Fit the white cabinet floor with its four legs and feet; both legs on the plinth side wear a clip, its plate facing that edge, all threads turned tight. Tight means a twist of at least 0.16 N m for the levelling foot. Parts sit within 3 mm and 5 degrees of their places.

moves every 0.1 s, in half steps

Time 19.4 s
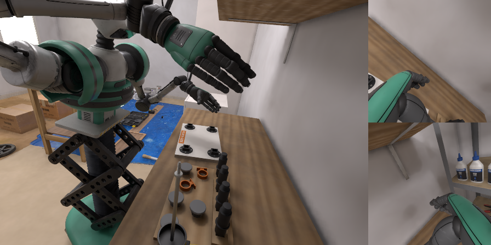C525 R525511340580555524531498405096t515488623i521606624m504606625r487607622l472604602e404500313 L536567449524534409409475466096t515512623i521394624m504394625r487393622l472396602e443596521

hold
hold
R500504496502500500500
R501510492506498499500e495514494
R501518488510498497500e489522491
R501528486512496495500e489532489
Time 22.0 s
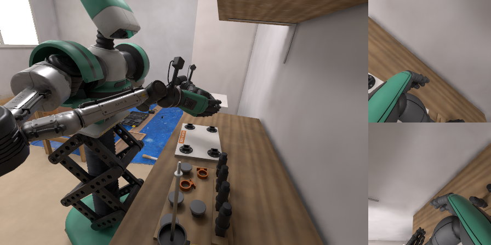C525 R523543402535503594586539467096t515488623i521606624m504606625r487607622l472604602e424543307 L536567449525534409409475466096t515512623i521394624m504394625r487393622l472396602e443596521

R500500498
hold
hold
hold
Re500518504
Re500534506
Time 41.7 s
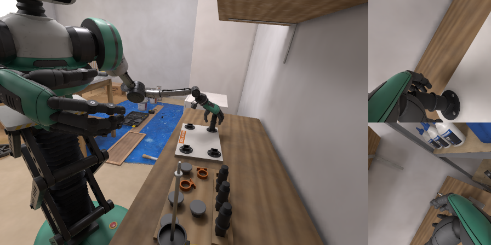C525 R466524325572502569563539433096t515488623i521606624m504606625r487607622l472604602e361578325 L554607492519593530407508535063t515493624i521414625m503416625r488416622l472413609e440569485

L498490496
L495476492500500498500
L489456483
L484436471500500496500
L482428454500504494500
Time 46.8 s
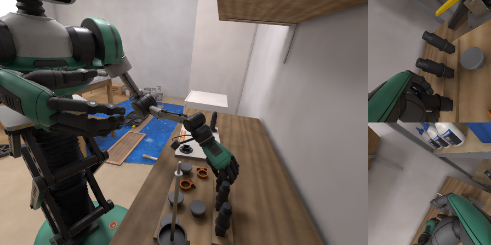C525 R467524325572502569563539433096t515488623i521606624m504606625r487607622l472604602e361578325 L542606367537592511451509587030t515476624i521430625m504431625r488432622l472430609e459573446

Li500504500m500505500r500506500l500505500
Lt500501500i500504500m500501500r500506500l500505500
Lt500499500i500499500m500501500r500503500
Lt500491498i500502499m500502499
Lt501484496i500505498m500504498
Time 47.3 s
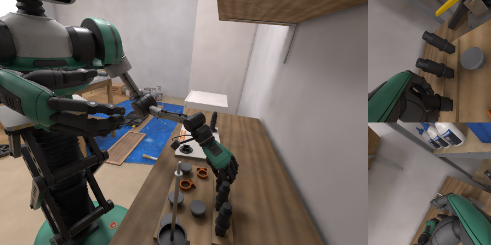C525 R467524325572502569563539433096t515488623i521606624m504606625r487607622l472604602e361578325 L542606367537592511451509587027t515474624i521432625m504433626r488438622l472436609e459573446

L500496500t501482495i500509498m500505498
L498480500t501485496m500506498
L498460502
L497436514
L495420534504498502500
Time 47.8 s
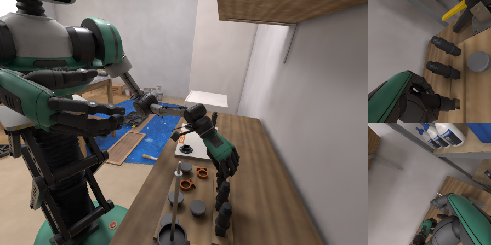C525 R467524325572502569563539433096t515488623i521606624m504606625r487607622l472604602e361578325 L541597369537592512451509587025t516473624i521432625m504433625r488438622l472436609e460572447

L491424561507498507500
L487436583509496509500e506490543
L484444595511496509500
L484446597513496509500
L484446599513494511500
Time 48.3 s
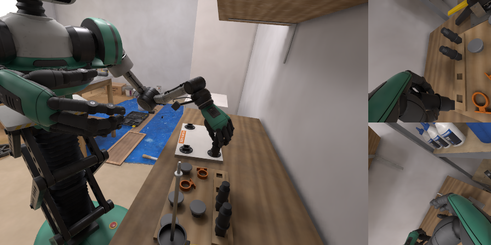C525 R467524325572502569563539433096t515488623i521606624m504606625r487607622l472604602e361578325 L537580392530593521448498585025t516473624i521432625m504433625r488438622l472436609e462569459

L484448599511494511500
L484454601511496509500
L483462605509496507500
L483472609506496504500
L481482613e459500557
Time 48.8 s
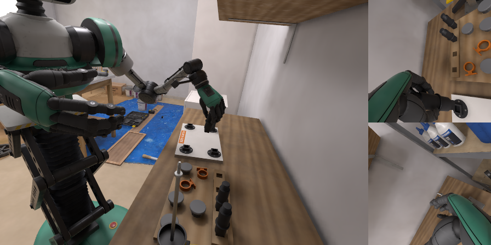C525 R467524325572502569563539433096t515488623i521606624m504606625r487607622l472604602e361578325 L533570419525593528445489583025t516473624i521432625m504433625r488438622l472436609e460565474

L481492613502498502500e448508550
L481500613e438512543
L481508613498498500500
L480514615496498498500
L480520615494498498500
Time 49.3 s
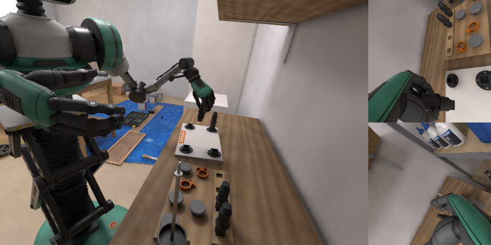C525 R467524325572502569563539433096t515488623i521606624m504606625r487607622l472604602e361578325 L527572449525593526444492583025t516473624i521432625m504433625r488438622l472436609e443568484

L481524613494500498500
L481528611492500495500
L481530609492500495500
L481534609492500495500
L481534607491500493500
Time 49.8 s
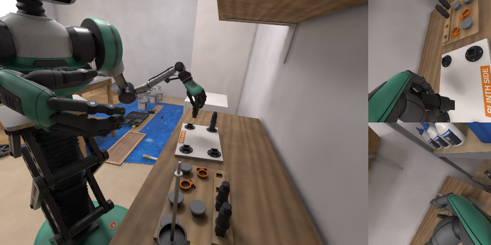C525 R467524325572502569563539433096t515488623i521606624m504606625r487607622l472604602e361578325 L522580478529594519444501583025t516473624i521432625m504433625r488438622l472436609e426572486

L482534599491500493500
L485532585492500495500
L489526563494500496500
L492518544496500498500
L496510522
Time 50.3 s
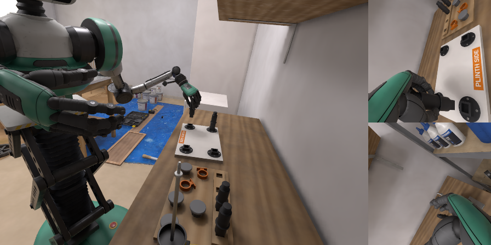C525 R467524325572503569563539433096t515488623i521606624m504606625r487607622l472604602e361578325 L519586496533593512445509583025t516473624i521432625m504433625r488438622l472436609e420572486

L497502508500498500500
L500498500
hold
L500502498
L500516500500504500500
L498532500500506498500
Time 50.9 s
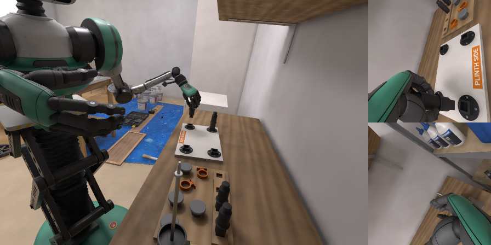C525 R467524325572502569563539433096t515488623i521606624m504606625r487607622l472604602e361578325 L519588496534593513445509583025t516473624i521432625m504433625r488438622l472436609e420572486

L498544500500508498500
L498548500500508498500
L500540500
L500530500
L500524500
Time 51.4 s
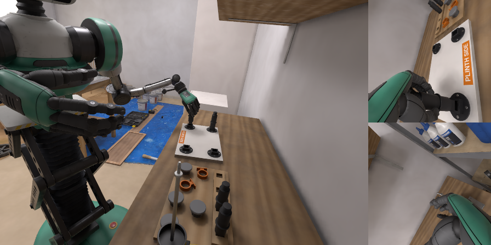C525 R467524325572503569563539433096t515488623i521606624m504606625r487607622l472604602e361578325 L519599496535593511449509586025t516473624i521432625m504433625r488438622l472436609e418573483

L500518500
L500510500
hold
hold
hold
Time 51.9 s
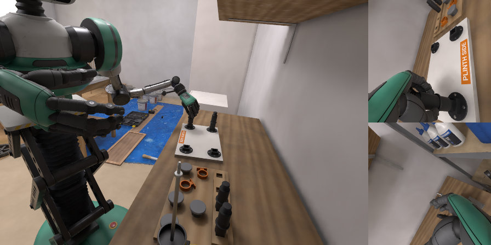C525 R466524325572502569563539433096t515488623i521606624m504606625r487607622l472604602e361578325 L519601496536593511449509586025t515473624i521432625m504433625r488438622l472436609e418574483

L500496502
L498488502500500502500
L494488501
L490492501e497504494
L490506501t499486497i499509498m501507498
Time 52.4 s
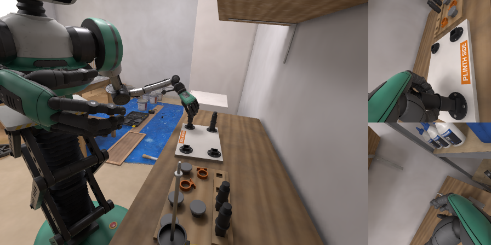C525 R467524325572503569563539433096t515488623i521606624m504606625r487607622l472604602e361578325 L518599496535593511449509586025t516473624i521432625m504433625r488438622l472436609e418574483

L496514500t499491498i499507498m501505498
L500512498
Lt500489497m501506498
Lt501487497i500508498
Lt502485496
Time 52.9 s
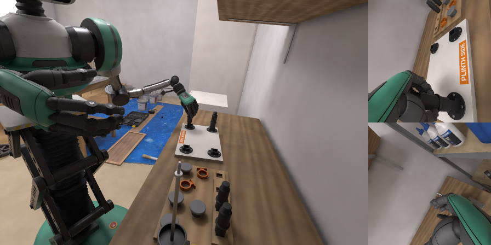C525 R466524325572502569563539433096t515488623i521606624m504606625r487607622l472604602e361578325 L518600496535593511449509586026t514474624i521433625m505433625r488438622l472436609e417574482

L500506502
L500490502i499508498
L500474502
L500460500t502488497i499507498m500506498
L498462500t501490498i500506499m500505498
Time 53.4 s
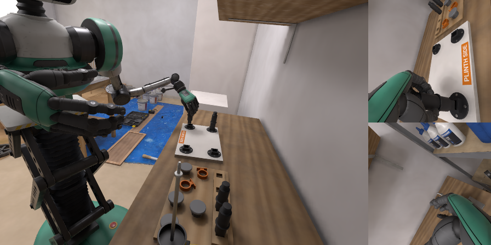C525 R467524325572503569563539433096t515488623i521606624m504606625r487607622l472604602e361578325 L518596496535593511449509586026t515473624i521433625m505433625r488438622l472436609e418574483

L500476500
hold
L500498500m500504499
hold
L500502500498500502500
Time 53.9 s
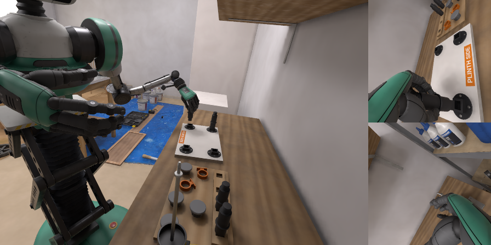C525 R467524325572503569563539433096t515488623i521606624m504606625r487607622l472604602e361578325 L518593496535593511449509586026t516474624i521433625m504433625r488438622l472436609e418573484

L504514498498500504500
L508526499498500506500
L508530499
L504526500500500502500
L500522500
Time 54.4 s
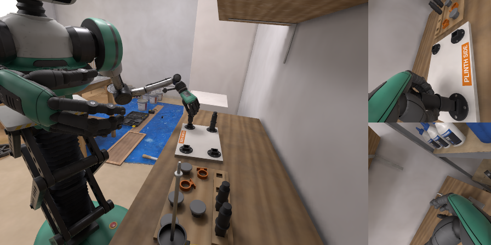C525 R467524325572503569563539433096t515488623i521606624m504606625r487607622l472604602e361578325 L519599496532594509449509585026t516474624i521433625m504433625r488438622l472436609e420573484

L498518500
L498512498
Lt502489497i499507498m500506498
Lt503487497i499508498
L500508502t503485497i499509498m501507498
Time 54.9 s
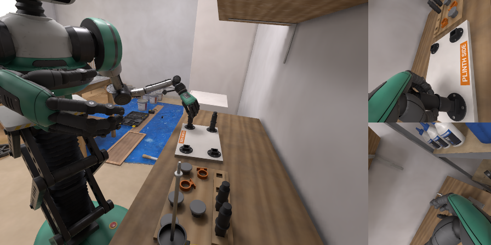C525 R466524325572502569563539433096t515488623i521606624m504606625r487607622l472604602e361578325 L519600496532594510449509585026t514473624i520433625m504433625r488438622l472436609e419573483

L500510502m501507498
L498520502
L498532500
L498538502
L498542502t504485496i501508498m500507498
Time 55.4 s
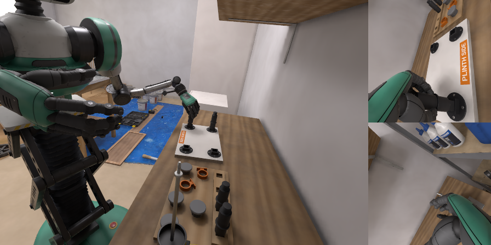C525 R466524325572502569563539433096t515488623i521606624m504606625r487607622l472604602e361578325 L519601496533594510449509585025t511472623i520432625m504431626r488438622l472436609e419574483

L498546502
L500548502
L500544502
hold
L498542502r500504498
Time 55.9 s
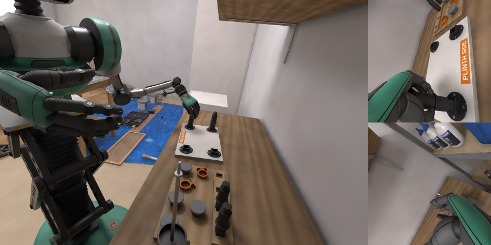C525 R466524325572502569563539433096t515488623i521606624m504606625r487607622l472604602e361578325 L520602496534593511448509585024t508469622i521431625m503429627r487435623l472436609e420574483

hold
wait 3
L498542504
hold
hold
hold
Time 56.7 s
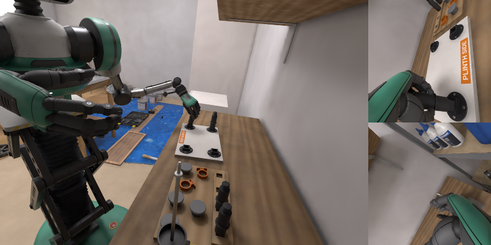C525 R466524324572502569563539433096t515488623i521606624m504606625r487607622l472604602e361578325 L520602496534594511448509585024t508469622i521431625m503429627r487436622l472436609e420574483

L500504504
L494500503
L494484503498502504500
L492462503498502504500t505487497r501500500
L494450501498500502500t502486496m500507497r500501500
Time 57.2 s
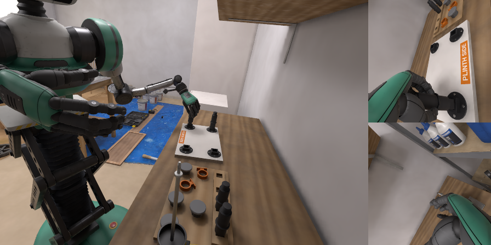C525 R467524325572503569563539433096t515488623i521606624m504606625r487607622l472604602e362578325 L519598497530595509449508586025t514471623i522432625m504431626r487439621l472436609e421572485

L496456500
L498476500
Lt500485496m501506498
hold
L500500500t499486496
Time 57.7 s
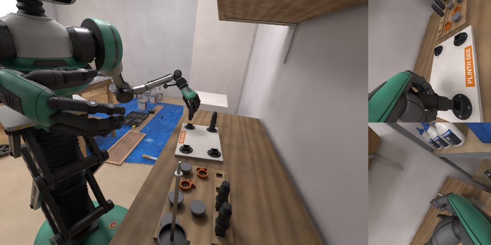C525 R467524325572503569563539433096t515488623i521606624m504606625r487607622l472604602e361578325 L519593497530595509449508585025t512471623i522432625m504430626r487440621l472436609e421571487

hold
L498506500500502496500
L496516500501504492500
L494524498503504488500
L494528498503504488500
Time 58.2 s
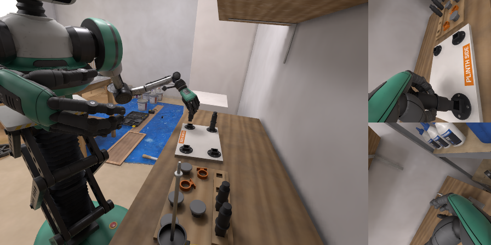C525 R467524325572503569563539433096t515488623i521606624m504606625r487607622l472604602e361578325 L518595496535593509451510587025t510471623i522432625m504430626r487440621l472436609e419573485

L496528498
L498526500
L500522500500500498500
L500520500
hold
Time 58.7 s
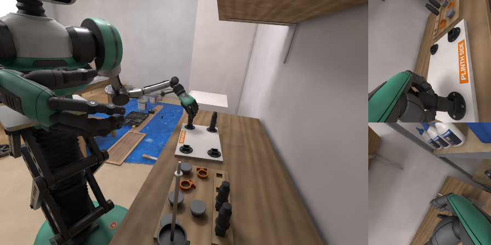C525 R466524325572502569563539433096t515488623i521606624m504606625r487607622l472604602e361578325 L518601496539592509452511587025t509471623i522432625m504430626r487439621l472436609e417574482

L500510500
hold
hold
L500500502
L500492504500500504500
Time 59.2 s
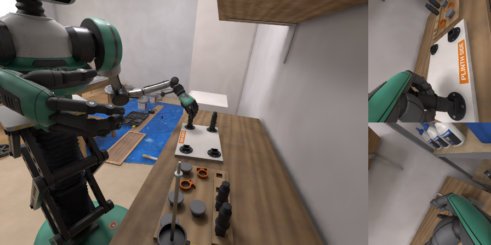C525 R466524325572502569563539433096t515488623i521606624m504606625r487607622l472604602e361578325 L518601496539592509452511587025t509471623i522432625m504430626r487439621l472436609e417574482

L502492500
L502496496t501486496m500507499
L500506494
L498512498
L500510500
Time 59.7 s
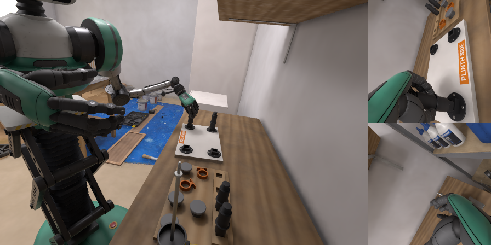C525 R466524325572502569563539433096t515488623i521606624m504606625r487607622l472604602e361578325 L518601496538592509452511587025t508471623i522432625m504429627r487439621l472436609e417574482

hold
hold
L498498502
L498492500500500500500
L502494500
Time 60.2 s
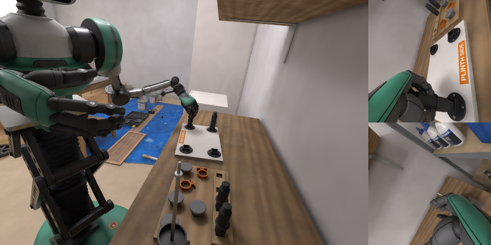C525 R467524325572503569563539433096t515488623i521606624m504606625r487607622l472604602e361578325 L518601496538592509452511587025t509471623i522432625m504430627r487439621l472436609e417574482

L504500498
L502508498
L500512498
hold
hold
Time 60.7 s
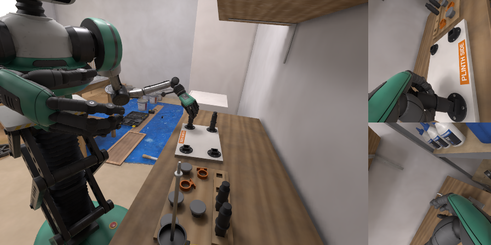C525 R466524325572502569563539433096t515488623i521606624m504606625r487607622l472604602e361578325 L518601495538592509452511587025t508470623i522432625m504429627r487439621l472436609e417574482

hold
L500490502
L500472502500500500500
L502460500
L500462500
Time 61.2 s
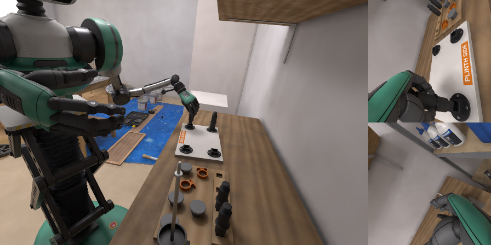C525 R467524325572503569563539433096t515488623i521606624m504606625r487607622l472604602e361578325 L519597496538592509452511587025t508471623i522432625m504429627r487439621l472436609e418574483

L500476500
L500490500
hold
hold
L500500500
hold
L500500500
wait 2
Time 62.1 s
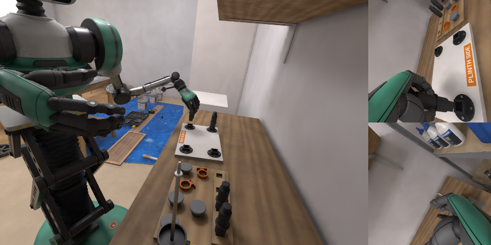C525 R467524325572502569563539433096t515488623i521606624m504606625r487607622l472604602e361578325 L519594496538592509452511587025t508471623i522432625m504429627r487439621l472436609e418573484

L498506502498494498500
L494512501495490494500
L492518499493488491500
L494522500493490491500
L496526500496494496500
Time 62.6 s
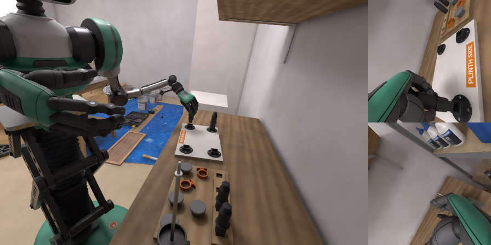C525 R466524325572502569563539433096t515488623i521606624m504606625r487607622l472604602e361578325 L518597496542590508446517583025t508471623i522432625m504429627r487439621l472436609e415576479

L498526500
L500524500500498500500
L500518500
L500510500500500500500
hold
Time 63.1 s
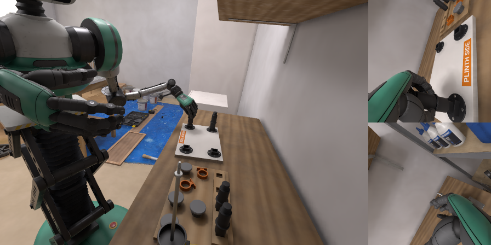C525 R466524325572502569563539433096t515488623i521606624m504606625r487607622l472604602e361578325 L518602496543590509445518582025t508470623i522432625m504429627r487439621l472436609e414577478

L500508500
hold
L500506500t504486496i499507499r501502500
L500496500
L502488500500502502500
L506488500t503485496i499507498r500501500
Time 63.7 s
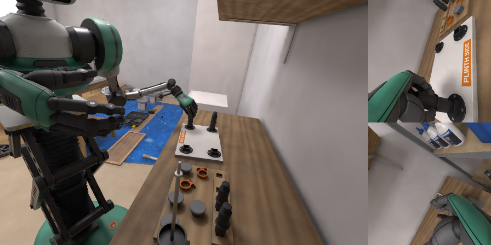C525 R467524325572503569563539433096t515488623i521606624m504606625r487607622l472604602e361578325 L518601496542590509446518582025t509471623i521432626m504430627r488439622l472436609e414576478

L510492501
L506506500r500499500
L502514500
L498512500
Lt503486496r501502499
